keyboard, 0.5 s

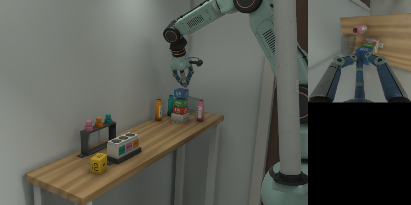R 144 301 1497, 24 90 37, -85 38 -37, 0, tips 0 -7 146, 8 4 147, -8 5 147. Camera 480, 1 25 97, 100 -3 0

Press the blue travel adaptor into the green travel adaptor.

> a11 f27 w14 x1
